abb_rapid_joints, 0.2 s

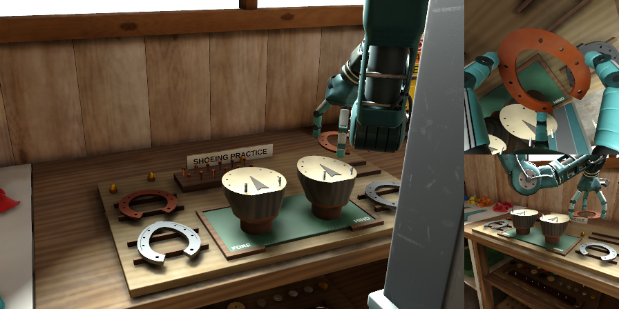R joints 38 18 100 35 -95 129, 451 -213 1022, 1 -1 -100, -92 -40 0, 126, tips 0 -71 153, 62 36 154, -62 36 154. Torso joints 836. Base. Camera -417 442 1417, 85 -36 -38, -39 -92 0
MoveAbsJ [38.2,18.3,100.3,34.5,-95.2,128.8], vmax, fine, tool0;
g_MoveTo 125.8;
Set_thumb [0.0,-70.8,153.5];
Set_index [62.1,35.9,153.7];
Set_middle [-61.6,35.5,153.8];
Set_torso [836.1];
Set_base [0.0,0.0,0.0];

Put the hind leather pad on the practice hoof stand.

MoveAbsJ [36.1,11.9,113.3,34.2,-100.1,134.3], vmax, fine, tool0;
g_MoveTo 111.2;
Set_thumb [0.0,-56.0,154.9];
Set_index [40.0,23.4,155.9];
Set_middle [-40.9,23.3,155.9];
Set_base [0.2,0.0,0.0];
